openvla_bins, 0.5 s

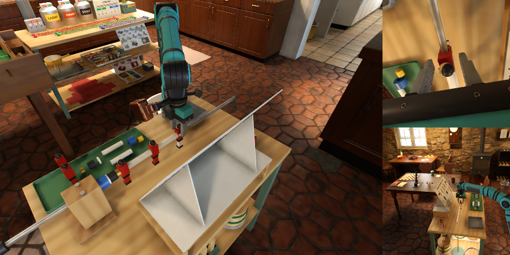R -47 7 786, 0 75 67, 70 48 -53, 44. Base. Camera 672, 0 -75 -66

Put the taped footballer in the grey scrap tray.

131 126 130 128 128 128 27 128 128 128
